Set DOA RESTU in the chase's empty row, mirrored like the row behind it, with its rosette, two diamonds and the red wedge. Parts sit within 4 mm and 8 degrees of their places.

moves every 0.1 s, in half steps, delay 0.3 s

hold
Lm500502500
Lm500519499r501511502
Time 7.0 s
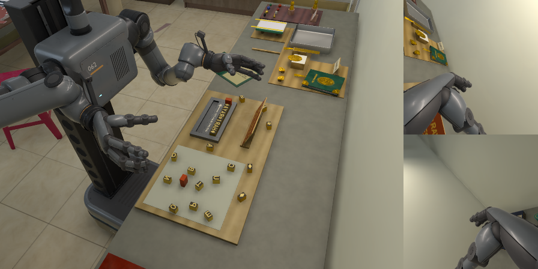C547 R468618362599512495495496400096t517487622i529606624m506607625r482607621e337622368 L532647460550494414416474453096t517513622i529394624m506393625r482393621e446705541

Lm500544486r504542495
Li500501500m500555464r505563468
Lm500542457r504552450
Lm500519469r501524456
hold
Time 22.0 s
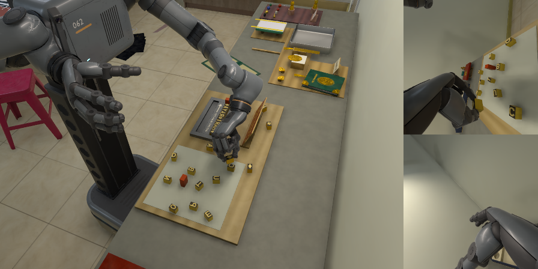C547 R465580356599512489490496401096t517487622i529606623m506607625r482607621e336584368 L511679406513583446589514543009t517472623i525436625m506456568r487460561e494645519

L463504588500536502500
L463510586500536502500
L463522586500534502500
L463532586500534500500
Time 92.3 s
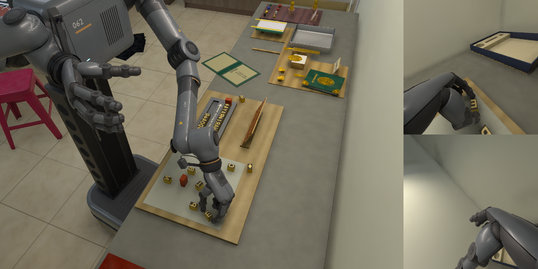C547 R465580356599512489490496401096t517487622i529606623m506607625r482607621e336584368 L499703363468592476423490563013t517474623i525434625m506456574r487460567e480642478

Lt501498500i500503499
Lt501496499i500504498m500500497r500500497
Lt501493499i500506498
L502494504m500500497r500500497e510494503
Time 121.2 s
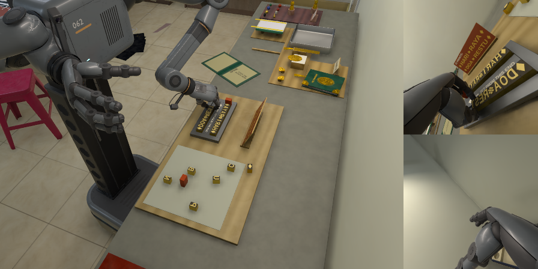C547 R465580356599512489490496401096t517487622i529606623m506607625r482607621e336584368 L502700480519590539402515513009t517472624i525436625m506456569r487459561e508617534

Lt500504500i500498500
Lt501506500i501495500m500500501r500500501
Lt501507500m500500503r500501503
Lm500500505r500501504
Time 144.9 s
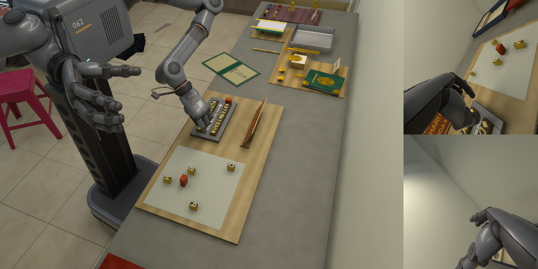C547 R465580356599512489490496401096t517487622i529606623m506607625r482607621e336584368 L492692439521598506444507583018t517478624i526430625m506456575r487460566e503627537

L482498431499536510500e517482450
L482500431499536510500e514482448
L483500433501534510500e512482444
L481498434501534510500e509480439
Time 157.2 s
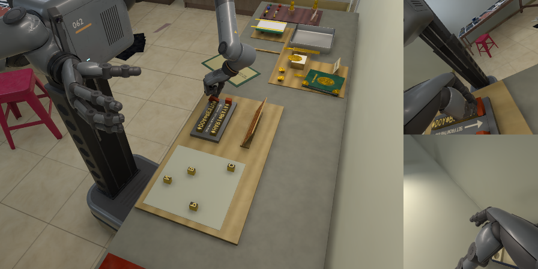C547 R465580356599512489490496401096t517487622i529606623m506607625r482607621e336584368 L505695489500600501599500489000t517461624i524450625m506456571r487459563e506595548

L500506500t500498499i500499500r500500501
L500506500m500500501
L500506500m500500502r500500502
L498506502i500499500
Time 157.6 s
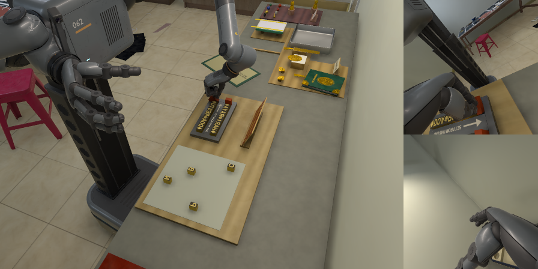C547 R465580356599512489490496401096t517487622i529606623m506607625r482607621e336584368 L506696489500600501599500489000t516462624i524452624m506456571r487460563e506595548

L498508502t501496499m500500501
L498510502
L498510502m500500499r500500499
L498510502i500496501
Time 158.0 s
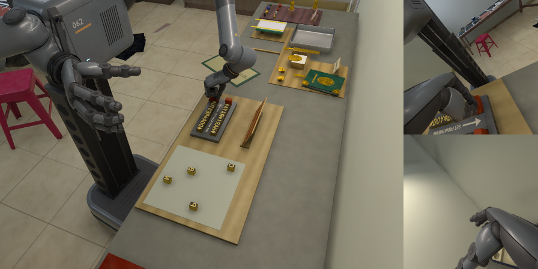C547 R465580356599512489490496401096t517487622i529606623m506607625r482607621e336584368 L506696489500600501599500489000t516464624i523454623m506456573r487460565e506596548

L498508500
L498500502
L498492502t501496498
L498484502500500500500i500496501
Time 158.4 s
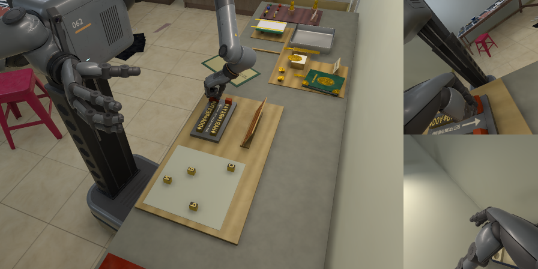C547 R465580356599512489490496401096t517487622i529606623m506607625r482607621e336584368 L506697489500600501599500489000t515464624i523455623m506456572r487460564e506596548

L500480500t500496499
L500482500i500499500m500500499r500500499
L500486498t501495499m500500498r500500498
Lt501496499i500498500m500500498
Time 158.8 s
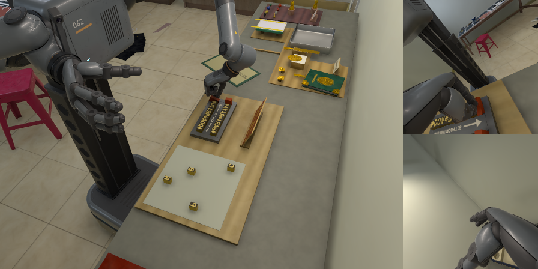C547 R465580356599512489490496401096t517487622i529606623m506607625r482607621e336584368 L506694490500600502599500489000t515463623i524453624m506456572r487460564e506595549

L502498500t501497499
hold
hold
Li500498500
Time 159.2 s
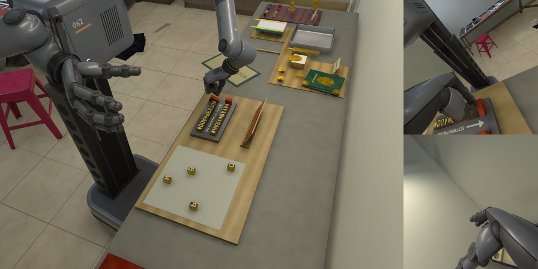C547 R465580356599512489490496401096t517487622i529606623m506607625r482607621e336584368 L506692490500600501599500489000t515463623i524453624m506456570r487460562e505594549

Lt501496499i500498500
Li500498500
Li500498500
Li500498500
Lt501497499i500498500
Li500498500
Li500498500
Lt501496499i500498500
Li500498500m500500499r500499499
Li500498500
Li500498500
Li500498500
L501494510i500498500
L507488523i500498500
L507490523i500498500
L501498512i500498500
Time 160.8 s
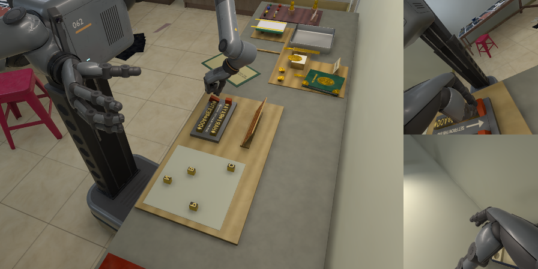C547 R465580356599512489490496401096t517487622i529606623m506607625r482607621e336584368 L506692490500600501599500489000t515463623i524453624m506456569r487459561e505593550

L500504500t500497499i500498500
L499508494i500498500
L499508494i500498500
L497506494t501497499i500498500
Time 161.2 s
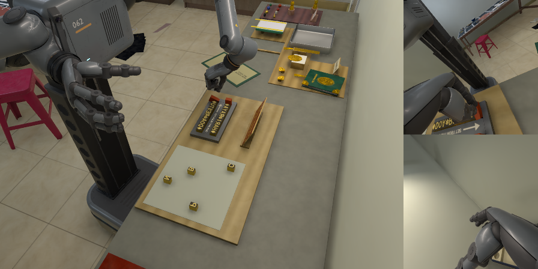C547 R465580356599512489490495401096t517487622i529606623m506607625r482607621e336584368 L507691493500600501599500489000t515463623i524453624m506456569r487459561e504592552

L497504494i500498500
L498506496i500498500e505496489
L499506494i500498500e505500491
L499504492i500498500e503504494
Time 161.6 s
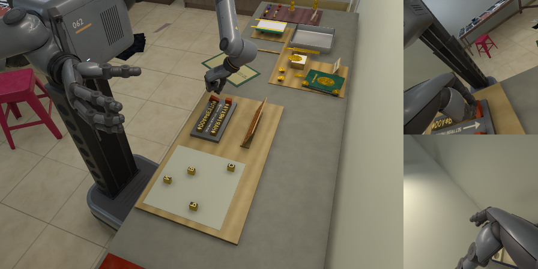C547 R465580356599512489490496401096t517487622i529606623m506607625r482607621e336584368 L506692492500600501599500489000t515463623i524453624m506456569r487459561e505593551

L497506494i500498500
L498506496i500498500
L498506496i500498500
L497506494i500498500
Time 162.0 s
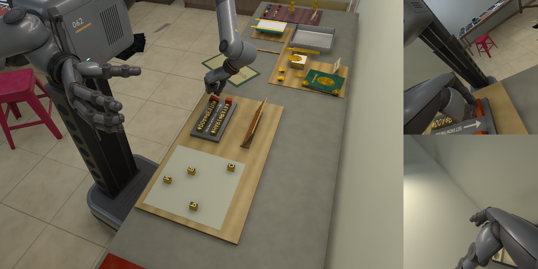C547 R465581356599512489490496401096t517487622i529606623m506607625r482607621e336584368 L506694491500600502599500489000t515463623i524453624m506456569r487459561e506594549

L500506496i500498500
L500506498i500498500
L500506500i500498500
L500506500i500498500
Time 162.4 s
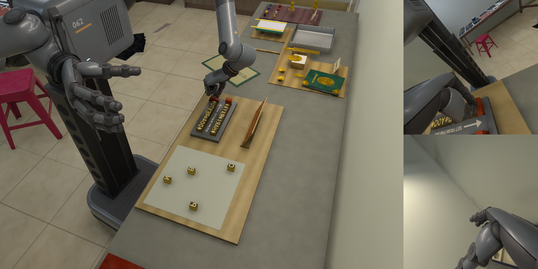C547 R465580356599512489490496401096t517487622i529606623m506607625r482607621e336584368 L506695490500600501599500489000t515463623i524453624m506456569r487459561e506595548

L500506500i500498500
L500504500i500498500
L500506500
L500508500i500497500
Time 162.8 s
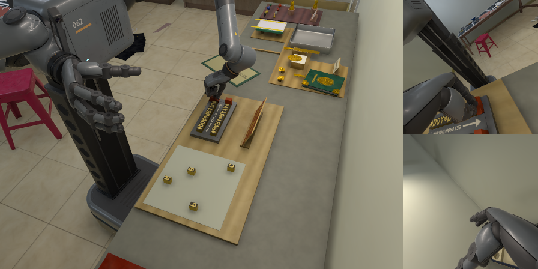C547 R465580356599512489490496401096t517487622i529606623m506607625r482607621e336584368 L506696489500600501599500489000t515463623i523453624m506456569r487459561e506595548

L498508500
L498510502
L498512502
L500514500
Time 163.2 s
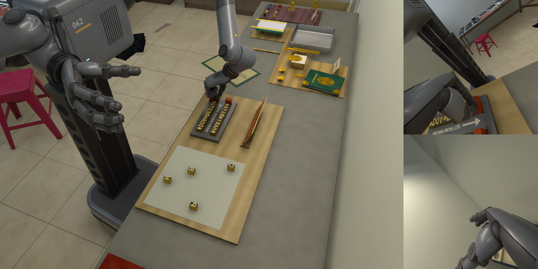C547 R465580356599512489490496401096t517487622i529606623m506607625r482607621e336584368 L506697489501600502599500489000t514464623i523455623m506456569r487459561e506596547

L500516500t501496499i501494501
Li501493502
L496502504i501492502
L494490505t501495498i501492502
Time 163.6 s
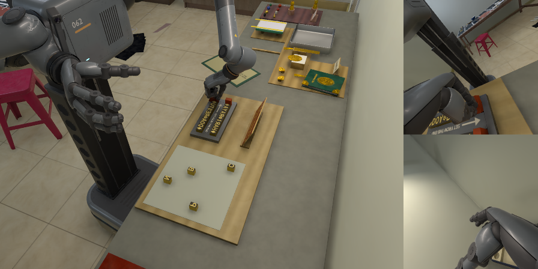C547 R465580356599512489490496401096t517487622i529606623m506607625r482607621e336584368 L506697489501600502599499489000t514465623i523457622m506456569r487459561e507596547

L494482505i501492502
L498480502t501497499i501494501
L500480500i501496500
L500484498i501497500
